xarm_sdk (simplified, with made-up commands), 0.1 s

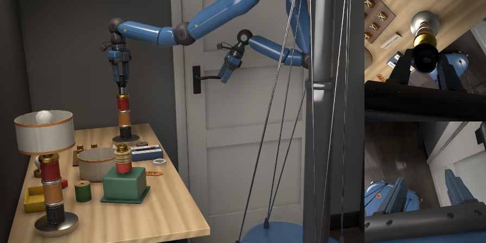R 374 -164 244, 49 9 -87, 49 -85 19, 68. L 711 229 302, 0 0 -100, -28 -96 0, 45. Base. Camera -395 2027 659, 40 -88 -26, -91 -40 -4
right.set_servo_cartesian([374.2, -164.1, 244.2, 167.6, -27.4, 35.7])
right.set_gripper_position(612)
left.set_servo_cartesian([710.8, 229.3, 301.6, 179.8, 0.1, -16.6])
left.set_gripper_position(410)
base.move(0.0, 0.0, 0.0)

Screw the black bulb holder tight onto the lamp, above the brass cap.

right.set_gripper_position(618)
left.set_servo_cartesian([710.2, 228.6, 302.2, 179.8, 0.1, -11.6])
base.move(0.0, 0.1, 0.0)
